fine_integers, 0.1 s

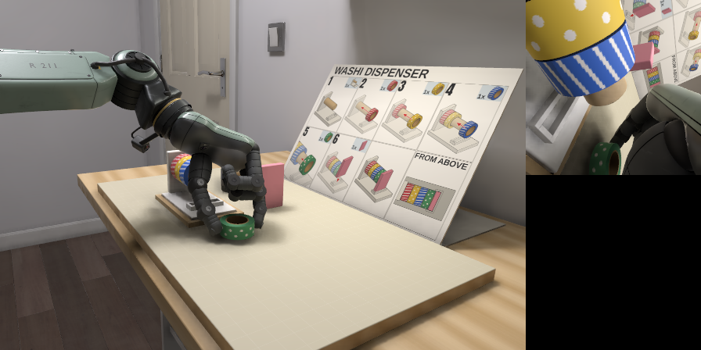R 474 -137 43, -16 -61 -77, 97 -25 -1, 27, tips 19 23 149, 20 87 150, 8 52 86, -13 48 77. Camera 164 -592 263, 59 76 -27, 79 -61 3
47444,-13723,4270,20804,16069,-7461,2734,1933,2305,14878,1962,8674,15019,801,5223,8649,-1319,4847,7666

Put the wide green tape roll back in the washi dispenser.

47417,-13550,5810,21601,16798,-6360,1234,2027,3877,14582,2170,7126,14674,800,5221,8269,-1319,4845,7336
